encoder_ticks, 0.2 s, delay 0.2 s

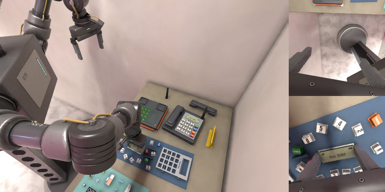R joints 102 29 -126 104 -59 3 113, 510 -243 18, 0 0 -100, -76 65 -1, 74. L joints 148 12 -104 112 -65 52 145, 376 70 394, 0 0 -100, -76 -65 0, 110. Torso joints 745. Base. Camera 495 -614 754, 12 69 -71, 98 -19 -1
3206,2374,620,3232,1378,2080,3336,74,3734,2190,868,3320,1305,2643,3696,110,745,0,0,2048

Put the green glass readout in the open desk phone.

3232,2373,614,3243,1379,2099,3337,71,3735,2191,869,3320,1304,2644,3696,110,744,0,0,2048
